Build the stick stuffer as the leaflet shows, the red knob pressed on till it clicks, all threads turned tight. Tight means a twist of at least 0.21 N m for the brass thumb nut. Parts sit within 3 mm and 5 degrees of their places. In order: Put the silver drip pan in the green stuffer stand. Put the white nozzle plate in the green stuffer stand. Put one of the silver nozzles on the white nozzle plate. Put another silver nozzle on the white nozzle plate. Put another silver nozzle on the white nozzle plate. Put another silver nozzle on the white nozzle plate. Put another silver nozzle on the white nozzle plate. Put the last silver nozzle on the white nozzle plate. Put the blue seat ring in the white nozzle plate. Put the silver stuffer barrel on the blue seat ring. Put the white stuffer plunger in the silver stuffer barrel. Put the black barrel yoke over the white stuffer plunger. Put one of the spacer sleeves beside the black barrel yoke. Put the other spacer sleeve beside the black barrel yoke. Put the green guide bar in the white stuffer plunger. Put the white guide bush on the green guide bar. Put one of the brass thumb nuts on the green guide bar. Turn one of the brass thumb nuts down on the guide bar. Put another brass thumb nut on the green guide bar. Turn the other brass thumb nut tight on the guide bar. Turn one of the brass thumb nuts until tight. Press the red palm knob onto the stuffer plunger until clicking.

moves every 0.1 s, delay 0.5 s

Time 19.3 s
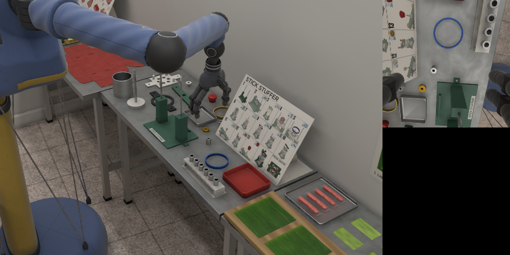C534 R520776695498600507416503446120t500427677i515571678m485571678e480668592

R498499509
R497501518
R498507531499500499500e518488527
R500512542e525488540
R503515549499500499500e527500544
R503519550499500500500
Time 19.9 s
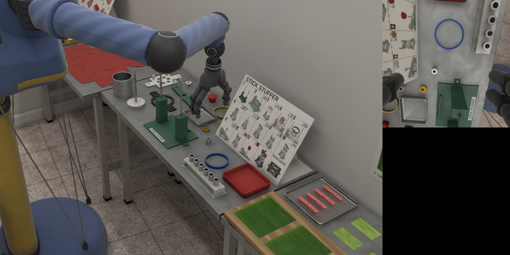C534 R521776695499600507416503446120t500427677i515571678m485571678e480668592

R503522549499500499500
R502525547
R497525547499500499500
R492526547499500499500e516517548
R488526547499500498500e514514549
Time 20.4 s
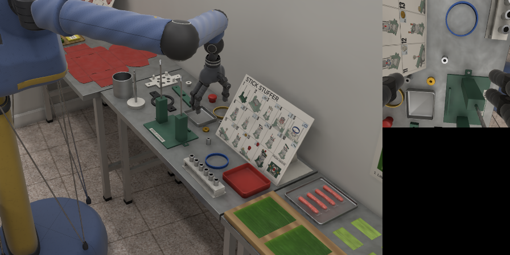C534 R521781712499600506416503446120t500427677i515571678m485571678e491665609

R485526545
R484525545499500499500
R483528544499501499500
R484526542
R485524536500500499500
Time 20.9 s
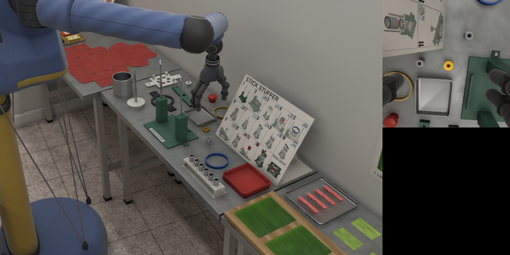C534 R521795738499600503416501446120t500427677i515571678m485571678e502673636

R488519525
R493514515500500499500
R496507506
hold
hold
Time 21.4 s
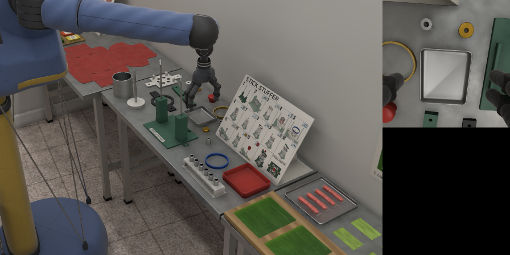C534 R513810763500600501415501447120t500427677i515571678m485571678e507683662

hold
hold
hold
R500498501
hold
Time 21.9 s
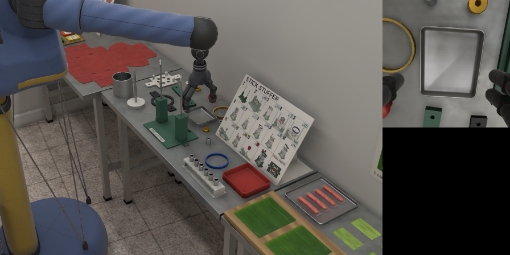C534 R510817770501600501415501447120t500427677i515571678m485571678e507688671

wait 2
R496506499e500502502
R494513498500500501500
R494518499
R496519500
R497517500501500500500
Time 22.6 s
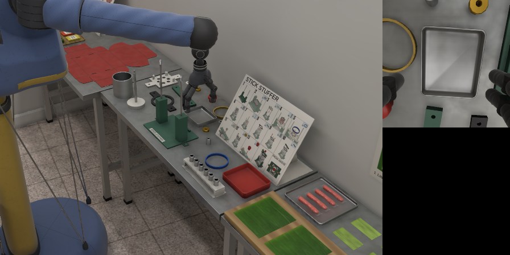C534 R511817770501600501415501447120t500427677i515571678m485571678e507688671

R498512500
R499505500
hold
hold
Rt500507500i500495500m500495500
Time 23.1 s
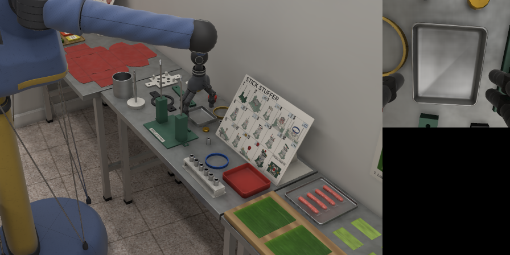C534 R509825770500600501415500447120t500427677i515571678m485571678e506692672

Rt500508500
Rt500506500i500494500m500494500
Ri500494500m500494500
Rt500496500i500494500m500494500
Rt500497500i500499500m500499500
Rt500503501i500498501m500498501
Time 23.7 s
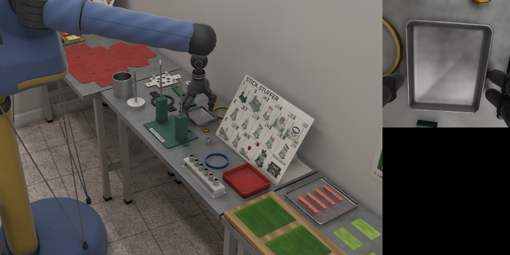C534 R509828770500600502415501447118t500429677i515570678m485570678e506694672

Rt500507501i500496501m500496501
Rt500511500i500492500m500492500
Rt500509500i500492500m500492500
hold
hold
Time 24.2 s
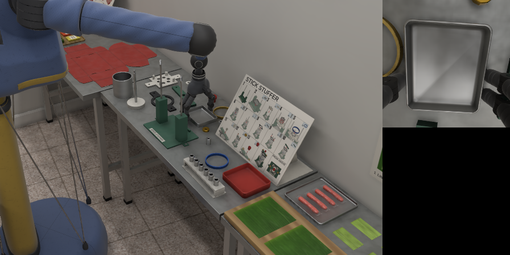C534 R509828770500600502415501447109t500431677i515563678m485562678e506694672

R499488500
R499477500
R500465499
R501457498
R505451496e503471493
R508449495
R507450494
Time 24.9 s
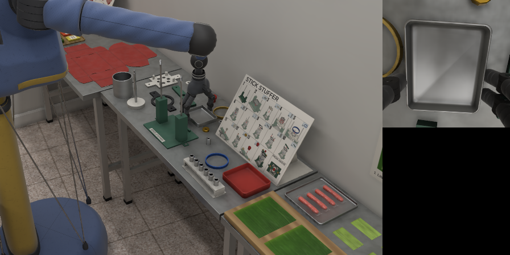C534 R509827770500600502415501447105t500433677i515561678m485561678e506693671

R503456492e501467491
R489466486
R475476480
R462488474
R457494472
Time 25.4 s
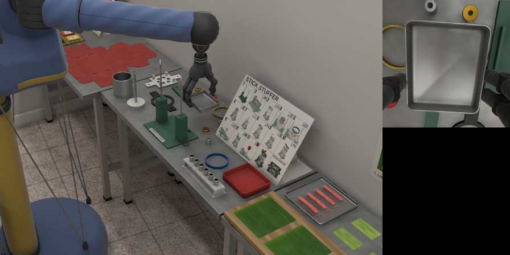C534 R511805768500600502415502447105t500433677i515561678m485561678e507679666

R454499472
R454502473
R457505475e498494485
R461506478e498493490
R472506484
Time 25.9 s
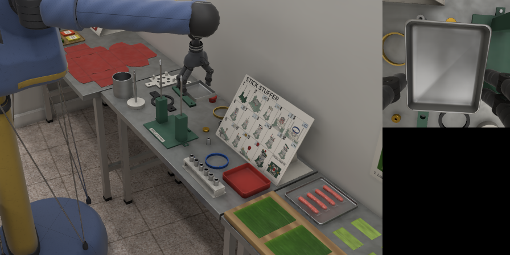C534 R503789758501600502415502447105t500433677i515561678m485561678e506669655

R482506490
R491503495
R497500499499500501500
hold
hold
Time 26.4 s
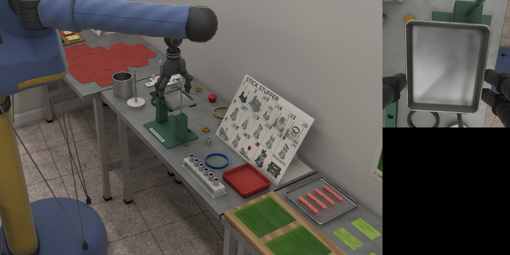C534 R480791744501600502415502447105t500433677i515561678m485561678e505668645

hold
R498503501499500499500
R499507502498499498500
R499508503
R499507502
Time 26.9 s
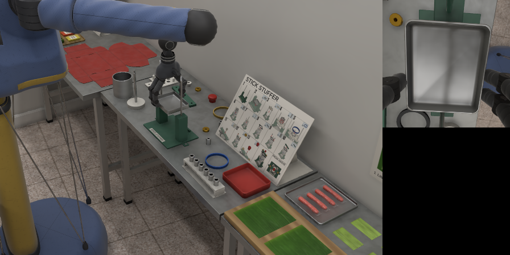C534 R476793741500600501415500447105t500433677i515561678m485561678e504670644

R498510500
R498514500
R499518500
R499522501
R498524501e499516502
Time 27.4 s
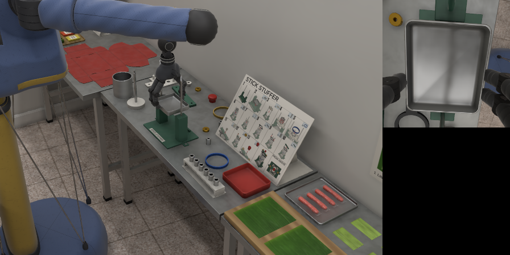C534 R476796742501600500416501446105t500433677i515561678m485561678e505672647

R499524501e499514502
R499524500e498516501
R499524500e498517500
R498524500e498516502
R499522500
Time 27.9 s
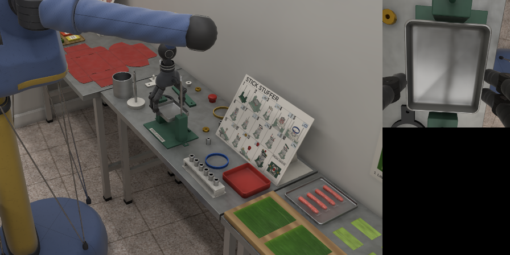C534 R476806742501600500416500446105t500433677i515561678m485561678e505678648

R498517500
R499511501
R499504501
R498500500
hold
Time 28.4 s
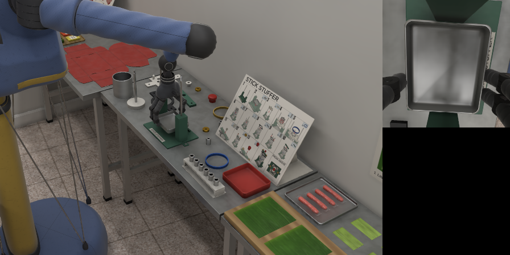C534 R476820742501600499416500446105t500433677i515561678m485561678e505686651

hold
Rt500507500i500495500m500495500
Rt500502500i500498500m500498500
Rt500499500i500501500m500501500
Rt500498500i500502500m500502500
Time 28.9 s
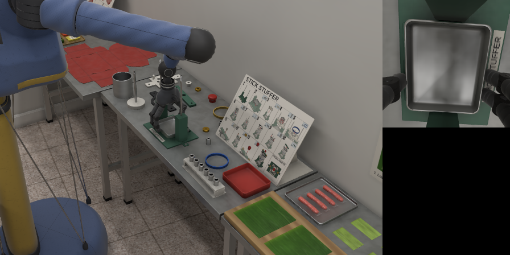C534 R476826742501600500416501446105t500433677i515561678m485561678e504690651

R499499501t500497500i500504500m500504500
Rt500496500i500504500m500504500
Rt500494500i500506500m500507500
Ri500505500m500505500
Rt500498500
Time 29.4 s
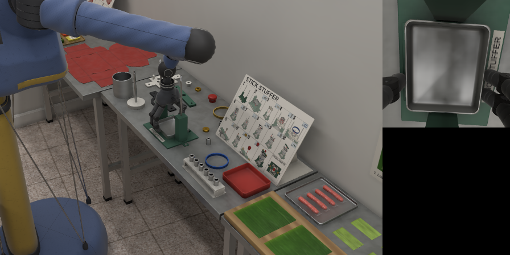C534 R476826742501600500416501446108t500432676i515562678m485562678e504690651

Rt500502500
hold
Rt500502500
hold
hold
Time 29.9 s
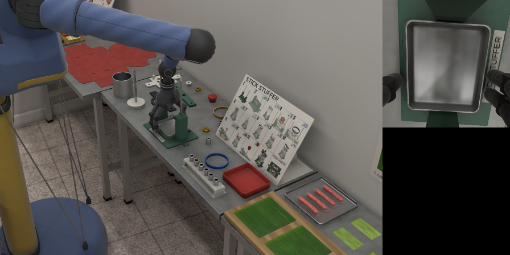C534 R476826742501600500416501446121t500426676i515569678m485569678e504690651

R499488500t500495500i500506500m500507500
R499479500
R501479501i500505500m500505500
R504484503499499500500
R514487510500497500500
R525489517500495500500
R535489525500492500500e504488516
R539488532500489500500e505486524
R536488539500487500500
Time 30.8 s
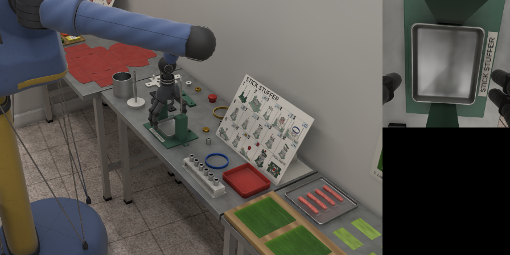C534 R476820742501600500416501446129t500423676i515575678m485576678e504687650

R529489544500486500500
R518491549501486500500
R507493553501486499500
R495495555501485499500e500498552
R486497554500486499500e498497552
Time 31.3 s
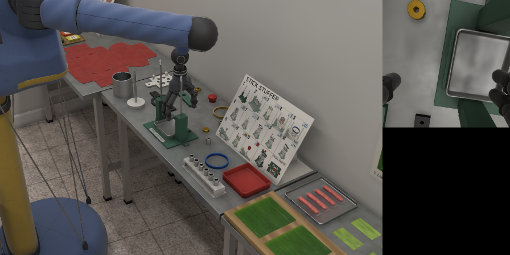C534 R491814752501600500423501436130t500423676i515576678m485576678e506681657

R481498552500486499500
R478498552501487500500
R475500551501488500500
R474501549501490500500
R473501549501494499500
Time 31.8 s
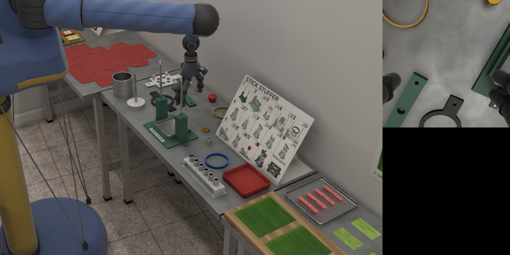C534 R499810779500600501443500418130t500423676i515576678m485576678e508678682

R473501549500497499500e485505548
R472502549e482506551
R473502550e480508549
R473503549e479509545
R474503549
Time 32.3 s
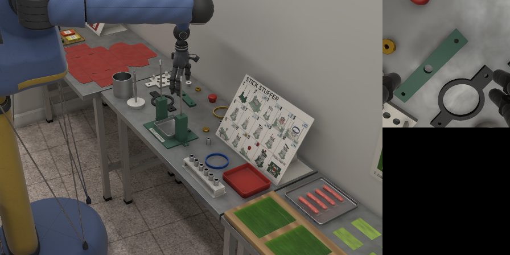C534 R487811807500600501464501407130t500423676i515576678m485576678e504680710

R475503547
R478503543
R484503532
R490503520
R495501509
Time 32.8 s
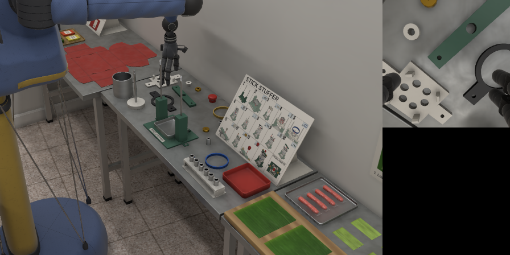C534 R473813834500600500466500406130t500423676i515576678m485576678e494683737

hold
R499499500
R499499500501500500500
hold
hold
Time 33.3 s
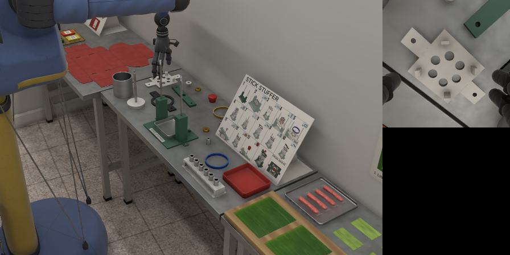C534 R463815853500600500466500406130t500423676i515576678m485576678e482687755

R497506498
R496514497
R496521497
R497522499
R498519499
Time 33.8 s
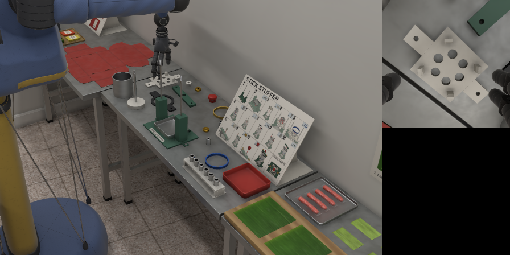C534 R463815854500600501466501406130t500423676i515576678m485576678e482687755

R499512500
R499506500
hold
hold
hold
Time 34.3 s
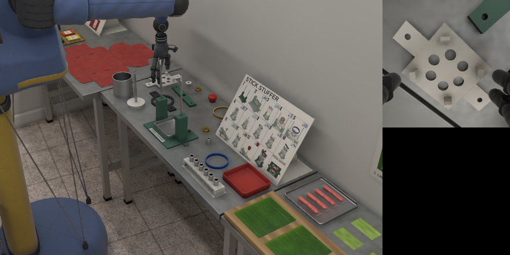C534 R462823853500600501466501406130t500423676i515576678m485576678e481693755

Rt500512500i500492500m500492500
Rt500515500i500489500m500489500
Ri500489500m500489500
Rt500499501i500501500m500501500
Rt500499502i500496501m500499501
Rt500508502i500490501m500493501
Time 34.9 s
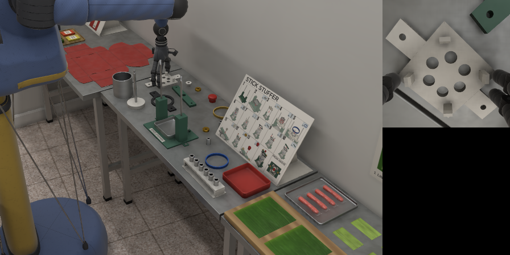C534 R462827853500600501466501406130t500423676i515576678m485576678e481695756

Rt500515501i500486501m500487501
Ri500487501
Rt500518499i500482500m500490499
Rt500518499i500480500
Rt500519499i500477500
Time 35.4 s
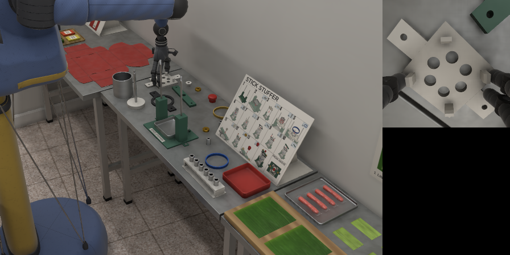C534 R462827853500600501466501406113t500432677i515569678m485568678e481695756

Ri500474500m500494500
Rt500514499i500478500m500496500
R499493500t500509499i500482500m500501500
R499484500t500506500i500485501m500506500
R499480498t500504500i500487501m500508500
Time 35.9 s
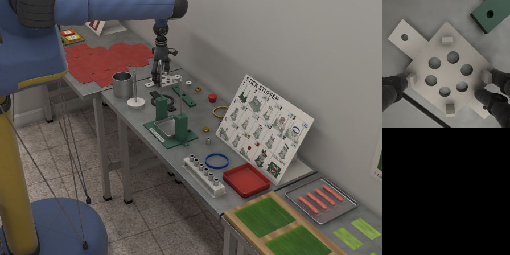C534 R462827853500600501466501406101t500437678i515569678m485552678e481695756

R500482495500501501500t500503500i500489501m500507500
R502483488500503501500t500503500i500490501m500505500
R505480479500506500500t500503501m500504500
R507475470500509500500t500505501i500490501m500502500
R509470463499511500500t500509501i500488501m500498500e521483467
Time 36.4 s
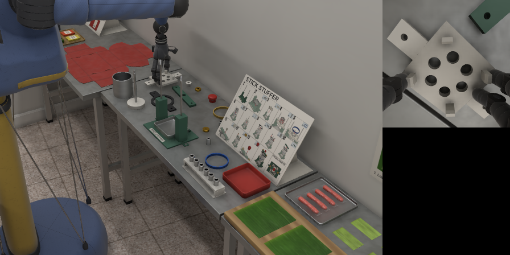C534 R462823853500600502466502406101t500436677i515569678m485552678e481693755

R510466460499513501500t500515500i500485500m500494500e522481462
R511464462499515501500t500521500i500480500m500489500e520471464
R511464462499516500500i500479500m500490500e517464467
R510462464499516500500t500518500m500494500e515469468
R510462464499517501500t500513500i500481501m500501500
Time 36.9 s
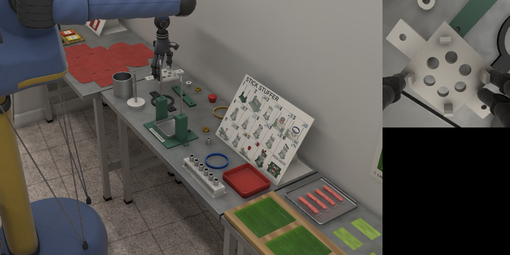C534 R465812842500600502456502410106t500433677i515567678m485558678e489687745

R511461464499517501500t500509500i500484501m500505500
R511461465499518501500t500506500i500486501m500507500e505441474
R510461467498518501500t500504500i500487501m500507500e503437475
R509458467498519501500t500504500i500489501m500506500e503455469
R508459466499519501500t500504500e503465463
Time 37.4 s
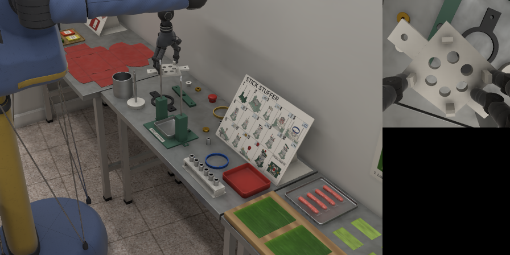C534 R471793821500600503433502426098t500437677i515569677m485547678e499672725

R509461466499519501500t500504500i500491500m500503499e500461465
R509461466499518501500t500506501i500489501m500501500e499467464
R507462465499518501500t500510501i500486501m500497500e500478459
R506462464499518501500t500515500i500484500m500494500e499482457
R504464462499518500500t500517500i500482500m500492500e498483456
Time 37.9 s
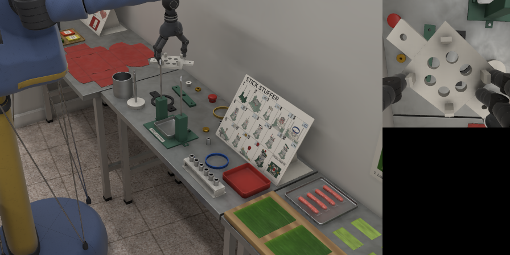C534 R477773803500600502412501453105t500435677i515568678m485556678e504650706

R503466459499518500500e497486453
R501470457499517501500t500512500i500483501m500499500e492477454
R499475453499516501500t500508500i500485501m500503500e488472454
R497482451499515501500t500506500i500487501m500505500e488481451
R495490449499515501500t500505500i500488501m500506500e487486451
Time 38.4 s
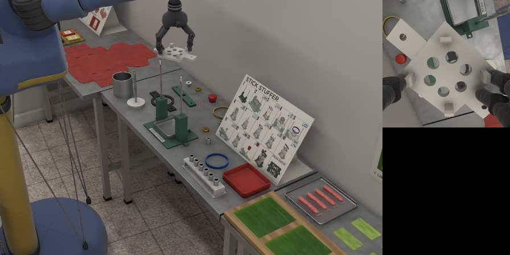C534 R482753783500600502401500485103t500435677i515567677m485554678e503633684

R494498450499513501500t500504500i500489501e486488454
R492504455499511501500i500490501m500504500e489498458
R492508465499509500500e494508467
R494509477499506500500t500507501i500489501m500500501e497509478
R496506489t500510501i500487501m500497500e500509488
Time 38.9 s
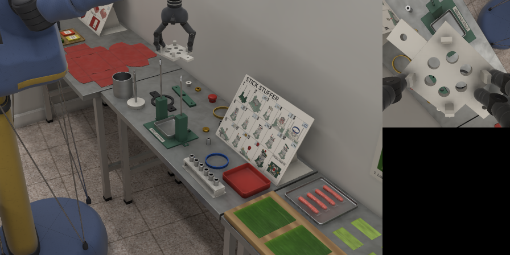C534 R482741758500600503401499516103t500435676i515568677m485554678e499622657

R498502497t500515501i500484501m500493500e500504495
R498499500499500500500t500518500i500481500m500491499e500502498
Rt500517500m500494500e500502498
Rt500514500i500483500m500499500
Rt500509500i500485501m500503500
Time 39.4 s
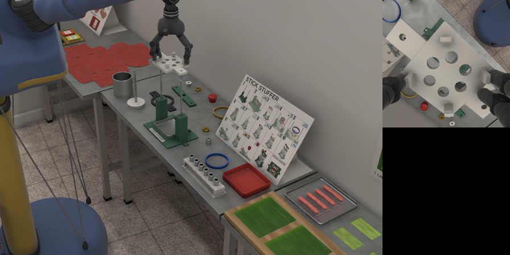C534 R479744738500600502405499532106t500434676i515567678m485558679e494621637

Rt500506500i500486501m500505500
R500500502t500504500i500488501m500506500
R501504504t500504500i500489501m500506500
R500506504500500499500t500504501i500490501
R499506503t500504501i500491501m500503500
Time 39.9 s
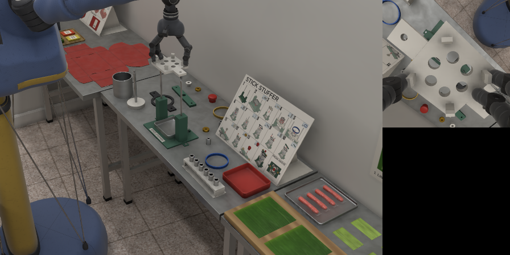C534 R479745738499600501405499532100t500436677i515568677m485550678e494621637

R499507502t500506501i500490501m500501500
R499511501t500510500i500487500m500497500
R499513500t500514500i500483500m500493500
R499512500t500520500i500479500m500489500
R498509500t500517500m500493500
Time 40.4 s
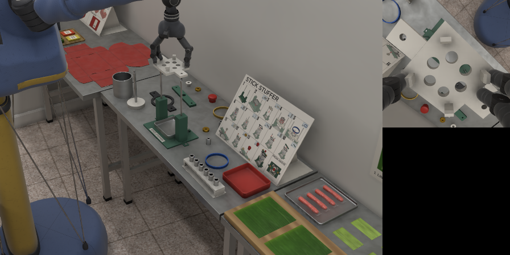C534 R480747739500600501405500532106t500434676i515567678m485557678e495622638

Rt500513500i500482501m500498500
R498502501500500499500t500510500i500485501m500501501
Rt500508500i500487501m500503501
Rt500506500i500489501m500505501
R498498502498500499500t500504500i500490501m500506501
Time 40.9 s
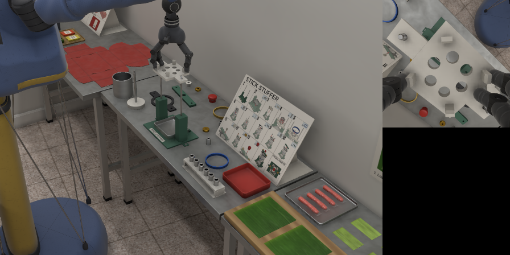C534 R480753739500600501405499532101t500436677i515568677m485552677e497627640

R498495502497500499500m500507501e500492509
R498493502t500503501i500491501
R498495501498500499500t500503500
Rt500506501i500489501m500501500
R499500500t500510500i500487501m500497500
